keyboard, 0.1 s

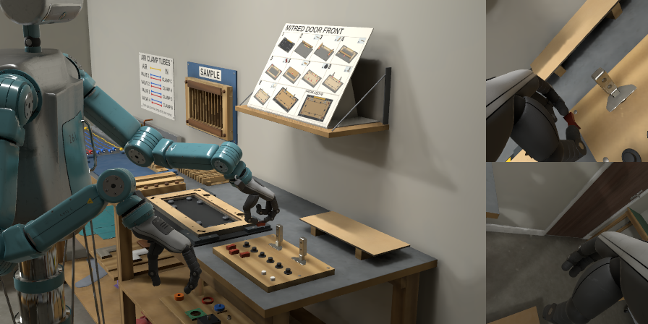R -140 540 1129, 0 100 0, 95 0 -31, 55, tips 15 12 124, 21 82 125, 4 82 126. L 48 611 1648, -4 100 -1, -89 -4 -45, 10, tips 18 -28 107, 18 -63 108, 6 -44 70. Base. Camera 656, 0 25 97, 100 0 0

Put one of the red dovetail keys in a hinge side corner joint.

L> a13 r12 w18 k1 e5 j2 x10
